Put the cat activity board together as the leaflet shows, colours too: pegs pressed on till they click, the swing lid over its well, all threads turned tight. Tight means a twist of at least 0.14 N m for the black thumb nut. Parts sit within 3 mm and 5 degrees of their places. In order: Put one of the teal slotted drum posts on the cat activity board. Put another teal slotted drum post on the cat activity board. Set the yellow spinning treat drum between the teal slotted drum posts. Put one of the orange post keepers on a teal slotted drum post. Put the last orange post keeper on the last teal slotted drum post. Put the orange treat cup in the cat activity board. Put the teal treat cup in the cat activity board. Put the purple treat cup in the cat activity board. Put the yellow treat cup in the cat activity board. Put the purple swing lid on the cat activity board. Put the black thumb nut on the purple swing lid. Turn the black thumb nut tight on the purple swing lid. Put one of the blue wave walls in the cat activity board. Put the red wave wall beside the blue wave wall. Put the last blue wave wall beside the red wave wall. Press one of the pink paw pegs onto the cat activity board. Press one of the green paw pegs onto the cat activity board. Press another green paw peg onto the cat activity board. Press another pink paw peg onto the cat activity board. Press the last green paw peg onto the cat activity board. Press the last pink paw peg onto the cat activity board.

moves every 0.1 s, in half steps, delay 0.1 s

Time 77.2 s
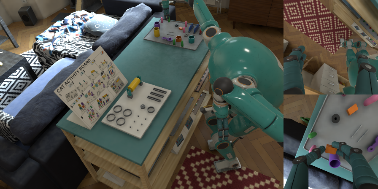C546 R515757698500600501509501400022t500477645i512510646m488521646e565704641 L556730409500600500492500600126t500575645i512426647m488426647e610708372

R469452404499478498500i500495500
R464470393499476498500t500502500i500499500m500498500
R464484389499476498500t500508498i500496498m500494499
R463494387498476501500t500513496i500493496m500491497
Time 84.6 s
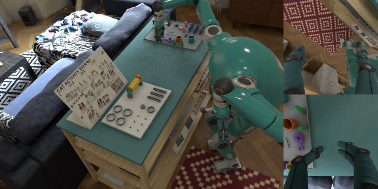C546 R502749616499600499453498412036t500473646i512525647m488526646e573702642 L556730409500600500492500600126t500575645i512426647m488426647e610708372

R560500604502570499500e581500497
R562500605502570499500
R562500605502568499500
R562502605500568500500
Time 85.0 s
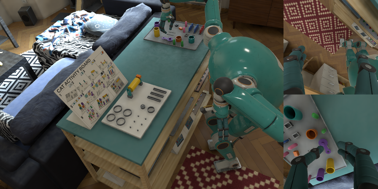C546 R516749639499600500415499447036t500473646i512525647m488526646e591701641 L556730409500600500492500600126t500575645i512426647m488426647e610707372

R561502604500568500500
R563508603502568499500e535498490
R562514601502568499500e525498492
R557524595502564499500e517498494
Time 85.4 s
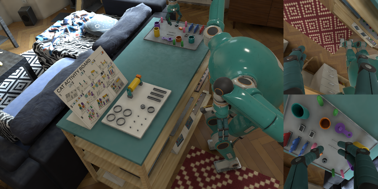C546 R529750662499600500400499496036t500473646i512525647m488526646e600700638 L556730409500600500492500600126t500575645i512426647m488426647e610708372

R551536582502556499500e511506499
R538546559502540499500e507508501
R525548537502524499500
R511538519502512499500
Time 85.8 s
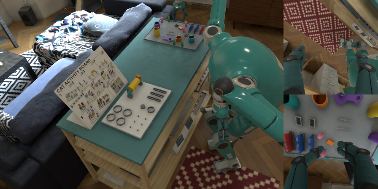C546 R540757680500600501407499536036t500473646i512525647m488526646e603701638 L556730409500600500492500600126t500575645i512426647m488426647e610707372

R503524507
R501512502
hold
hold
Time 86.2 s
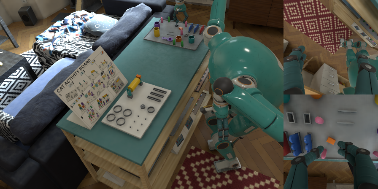C546 R542763682500600501409499541036t500473646i512525647m488526646e603701638 L556730409500600500492500600126t500575645i512426647m488426647e610707372

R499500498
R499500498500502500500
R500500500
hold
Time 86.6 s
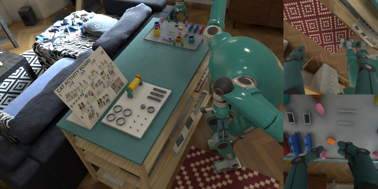C546 R542764682500600502409499541036t500473646i512525647m488526646e603701638 L556730409500600500492500600126t500575645i512426647m488426647e610707372

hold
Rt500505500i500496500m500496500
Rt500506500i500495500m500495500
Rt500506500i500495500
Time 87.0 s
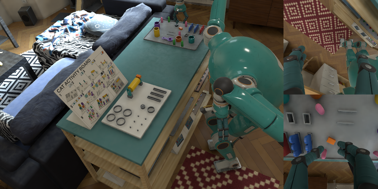C546 R542764682500600502409499542030t500476646i512523647m488524646e603701638 L556730409500600500492500600126t500575645i512426647m488426647e610707372

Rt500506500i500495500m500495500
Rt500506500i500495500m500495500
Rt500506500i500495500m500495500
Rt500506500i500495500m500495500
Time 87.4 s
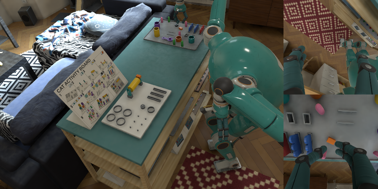C546 R542764682500600502409499542018t500483646i512517647m488518646e603701638 L556730409500600500492500600126t500575645i512426647m488426647e610707372

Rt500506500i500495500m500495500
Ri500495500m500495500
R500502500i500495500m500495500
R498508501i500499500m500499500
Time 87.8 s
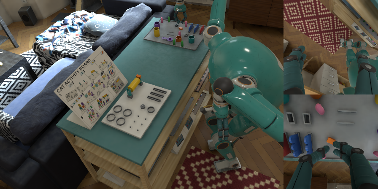C546 R542764682500600502409499542007t500489646i512513647m488513647e603701638 L556730409500600500492500600126t500575645i512426647m488426647e610707372

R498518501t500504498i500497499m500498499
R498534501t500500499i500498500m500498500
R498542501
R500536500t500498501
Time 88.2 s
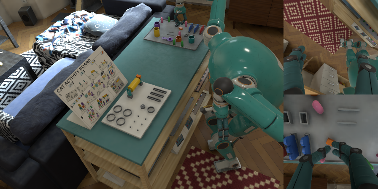C546 R542769682500600502409499542003t500491645i512510646m488511646e602702638 L556730409500600500492500600126t500575645i512426647m488426647e610707372

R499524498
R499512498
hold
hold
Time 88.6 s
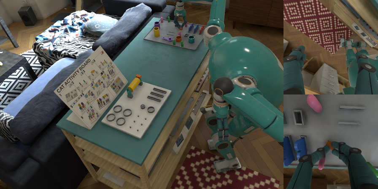C546 R542773682500600502409499542004t500489646i512509647m488510647e602703639 L556730409500600500492500600126t500575645i512426647m488426647e610707372

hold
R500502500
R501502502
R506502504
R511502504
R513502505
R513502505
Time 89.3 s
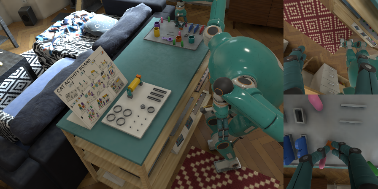C546 R543773683500600502409499541003t500490645i512509647m488510647e603703639 L556730409500600500492500600126t500575645i512426647m488426647e610707372

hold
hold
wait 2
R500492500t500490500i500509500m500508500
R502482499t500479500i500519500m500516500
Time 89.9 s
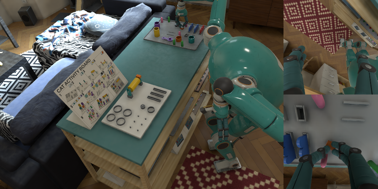C546 R544773683500600502409499542003t500490645i512509647m488510647e603703638 L556730409500600500492500600126t500575645i512426647m488426647e610707372

R502466499499506503500t500482500i500517500
R499454498499512503500t500490500i500511500m500511500
R498460496500522500500t500498500
R497474495500528500500t500501500i500501500
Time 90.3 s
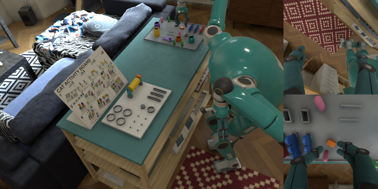C546 R545767683499600501411498546037t500471646i512526647m488524647e605701637 L556730409500600500492500600126t500575645i512426647m488426647e610707372

R497488495498524501500
R498496496498516501500
R500498500500508500500
R500500500500504500500
